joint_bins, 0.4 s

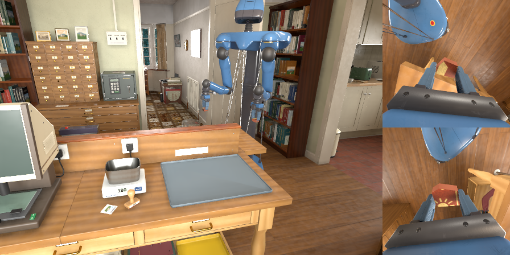R joints 11 -24 137 0 -113 19, 270 -252 97, 0 0 -100, 49 87 0, 57. L joints 9 -24 137 0 -113 -30, 269 246 96, 0 0 -100, 35 94 0, 49. Torso joints 691. Base. Camera 1956 969 642, -73 -60 -34, -64 77 0

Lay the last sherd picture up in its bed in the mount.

129 128 128 128 128 127 128 127 128 128 128 128 129 106 128 161 45 146
